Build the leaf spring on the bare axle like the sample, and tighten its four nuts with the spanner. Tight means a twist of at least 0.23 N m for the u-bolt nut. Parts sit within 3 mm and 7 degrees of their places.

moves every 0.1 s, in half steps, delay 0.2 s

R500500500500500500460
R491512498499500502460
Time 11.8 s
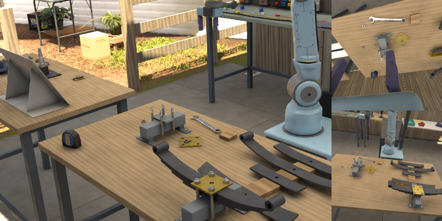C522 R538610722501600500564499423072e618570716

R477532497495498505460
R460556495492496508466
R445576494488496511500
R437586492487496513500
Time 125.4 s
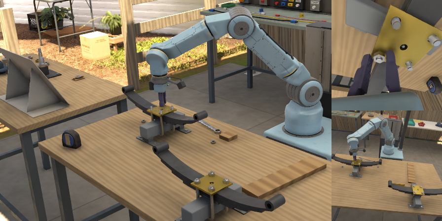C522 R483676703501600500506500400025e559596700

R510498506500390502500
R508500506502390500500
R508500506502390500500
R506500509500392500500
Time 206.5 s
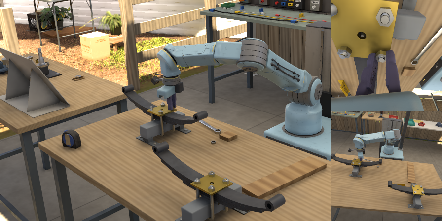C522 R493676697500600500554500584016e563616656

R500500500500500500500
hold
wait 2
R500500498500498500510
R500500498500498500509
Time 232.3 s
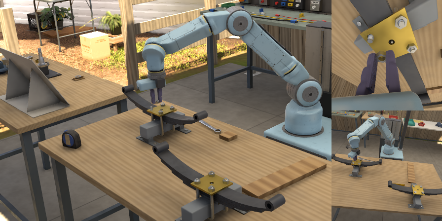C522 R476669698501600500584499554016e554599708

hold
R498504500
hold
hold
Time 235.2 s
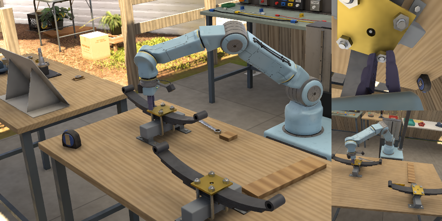C522 R471675695500600501448501414016e551609686

R497506505500612500500
R497506507500612500500e492528467
R499506506498614500500
R502506508498614500500
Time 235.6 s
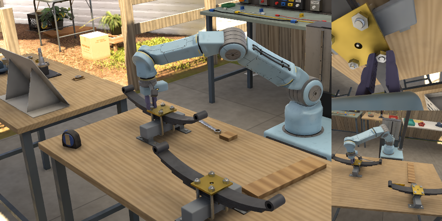C522 R470675697500600501402500481016e549613680

R504506507500612500500
R506506507500614500500
R507508504500612500500e494534466
R509508504500612500500e494540464
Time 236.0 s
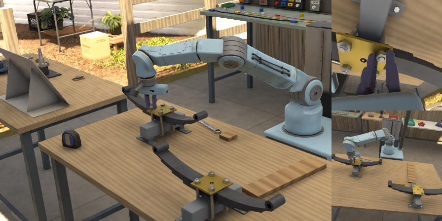C522 R470675698500600500415500552016e548619674

R511508504500612500500e496540464
R511508502500614500500
R512508499500612500500
R512508497500610500500
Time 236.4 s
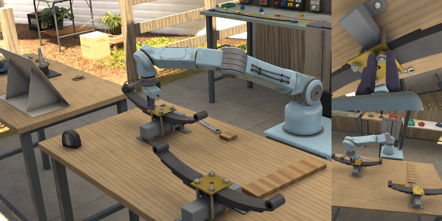C522 R471675699500600500492500600016e547627668

R511508495500592500500
R509508496500572500500
R507508496500540498500
R505508497500514498500
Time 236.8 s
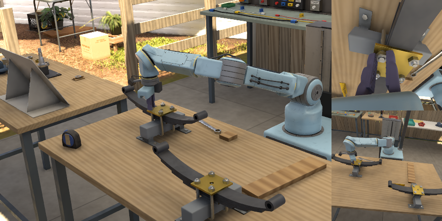C522 R473675699500600500552500586016e546634664

hold
hold
R500500500500500500500
hold
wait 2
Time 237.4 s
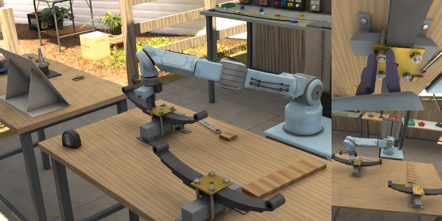C522 R473675699499600500554500584016e546634664

R500500500500500500510
R500500500500500500509
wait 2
R500500500500490500500
R503504503500468498500
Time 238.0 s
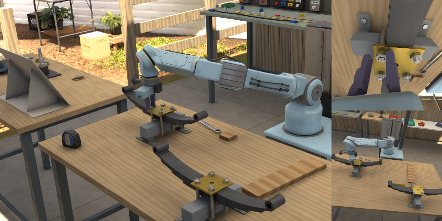C522 R473675699500600500554500584025e546634664

R501504504500440498500
R495502503500414500500
R490500502500396500500
R488500501500390500500
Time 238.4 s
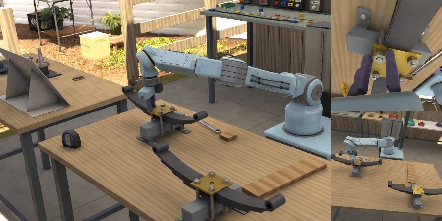C522 R473676700500600500524500597025e547629666

R489498496500390500500
R490498494500392500500e502472526
R492498492500390500500e501476524
R492500492500390500500
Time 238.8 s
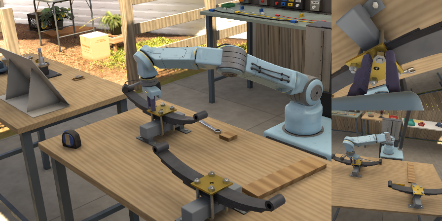C522 R471676699500600500445500584025e547622672

R496498491500390500500
R498500490500392500500
R499500488500392500500
R502498489500392500500
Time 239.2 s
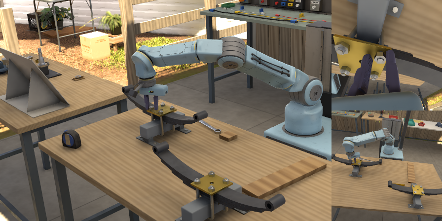C522 R469676697500600500400500506025e548616678

R504498491500392500500
R506500492500390500500
R508500492502390500500
R511500493502392500500
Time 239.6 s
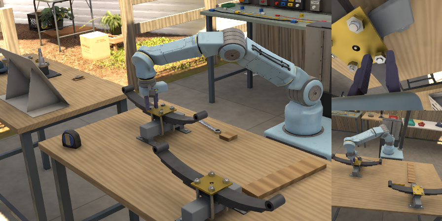C522 R470676695500600500428500430025e550610685

R511500495500392500500e507482521
R510500500500392500500
R511500502500392500500
R511498504500392500500
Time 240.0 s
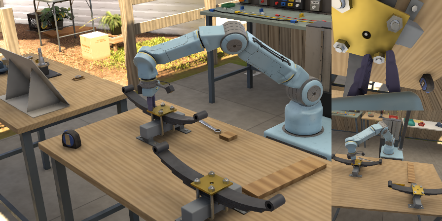C522 R472676694500600500493500400025e552606690

R510500506500390500500
R508500506500388500500
R506500509500390500500
R506500509500390502500
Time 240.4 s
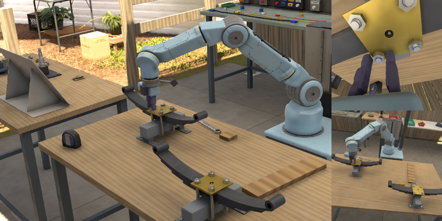C522 R474676695501600500575499434025e553602697

R503500512500390502500
R501498512502390500500
R497500513502390500500
R496500511500390500500
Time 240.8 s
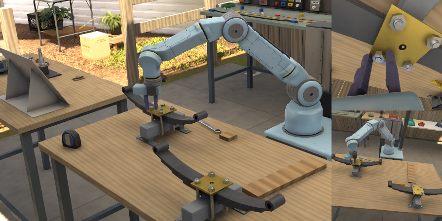C522 R475676697500600500600500501025e553601705

R494500510500398500500
R492500502500416500500
R493502497500440500486
R496500499500470500500
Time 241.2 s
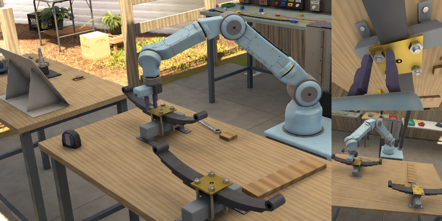C522 R474676699500600501570500572025e551602711

hold
R498500500500500500500
hold
R500500500500500500500
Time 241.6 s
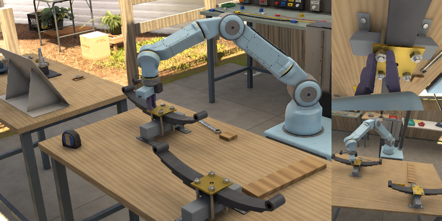C522 R473676699500600500554500584016e551602712

R500500500500500500490
hold
hold
hold
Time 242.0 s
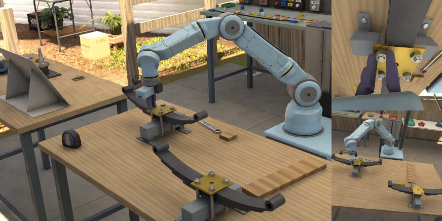C522 R473676699500600500554500584016e551602712

R500500500500510500500
R502500500500532500500
R501500498500560500500
R503500495500588500500e505496470
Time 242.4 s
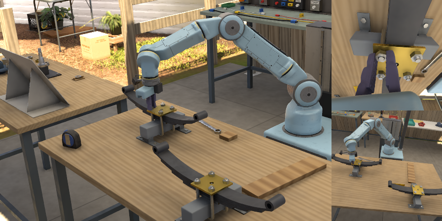C522 R473676699500600500559500581016e551602711

R503500495500602500500
R503500493500608500500
R501500494500610500500
R501500494500610500500
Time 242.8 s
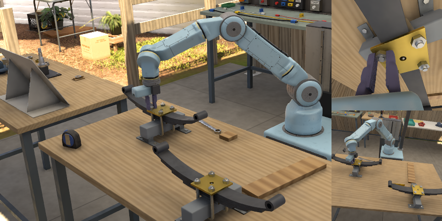C522 R474676697500600500599500517016e552601705

R499500494500610500500
R499500494500610500500
R497500495500610500500
R497500497500610500500e500512463
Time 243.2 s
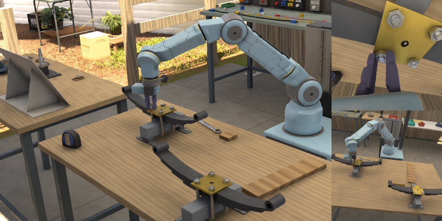C522 R473676696500600500579500439016e552603698

R497502497500610500500
R495502497500610500500
R496502499500612500500
R496502501498610500500
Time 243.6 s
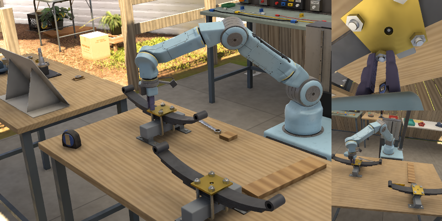C522 R472676695500600500508500400016e551606691

R498502500498610500500
R499502502500610498500
R499502502500612498500e494526464
R500502502498610500500
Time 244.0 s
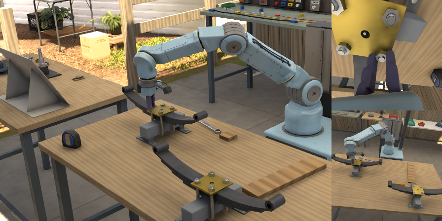C522 R470676696500600501440500420016e550610685

R501502504498610500500
R503502503498610499500
R503502503498610499500
R505504503498610500500
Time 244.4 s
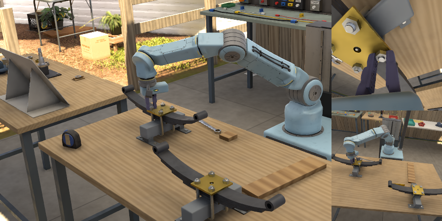C522 R470676698500600501400500500016e549615679

R505504503498610500500e496532466
R506504501498610500500
R508504500500612500500
R508504500500610500500
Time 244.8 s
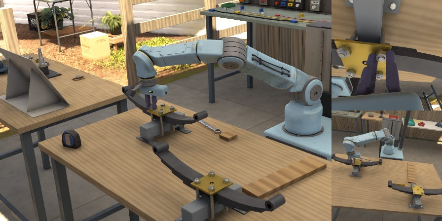C522 R471676699500600501426500567016e548621672

R508504498498610500500
R508504498500610500500
R507504496500604500500e493548471
R507504496500586500500e495542477
